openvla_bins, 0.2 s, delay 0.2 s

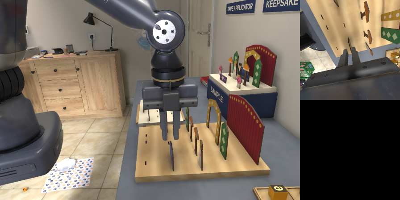R 46 77 460, 6 93 37, 100 -6 -2, 14. Base. Camera 336, -7 -93 -37

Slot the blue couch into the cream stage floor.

128 129 128 128 128 128 33 128 128 128
